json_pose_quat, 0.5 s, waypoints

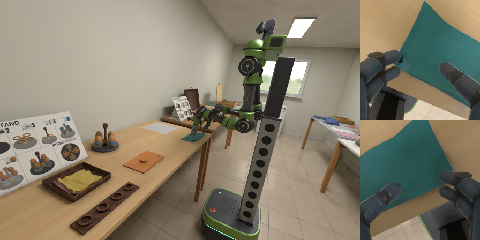R 423 -96 903, 32 0 -95, -43 -89 -14, 49, tips 0 -34 145, 12 32 146, -12 32 147. L 450 104 902, 21 0 -98, 43 -90 10, 50, tips 0 34 145, 12 -33 147, -12 -33 147. Base. Camera -35 1435 1381, 41 -88 -26, -89 -44 11
{"right": {"position": [0.423, -0.096, 0.903], "rotation": [0.037, -0.960, 0.229, -0.159], "gripper": 0.049, "thumb": [0.000, -0.034, 0.145], "index": [0.012, 0.032, 0.146], "middle": [-0.012, 0.032, 0.147]}, "left": {"position": [0.450, 0.104, 0.902], "rotation": [0.026, 0.969, 0.222, 0.102], "gripper": 0.050, "thumb": [0.000, 0.034, 0.145], "index": [0.012, -0.033, 0.147], "middle": [-0.012, -0.033, 0.147]}, "base": [0.000, 0.000, 0.000]}

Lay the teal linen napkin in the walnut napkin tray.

{"right": {"position": [0.425, -0.043, 0.891], "rotation": [0.005, -0.984, 0.114, -0.134], "gripper": 0.050, "thumb": [0.000, -0.034, 0.146], "index": [0.012, 0.033, 0.147], "middle": [-0.012, 0.033, 0.147]}, "left": {"position": [0.501, 0.049, 0.897], "rotation": [0.000, 0.994, 0.109, -0.031], "gripper": 0.051}}
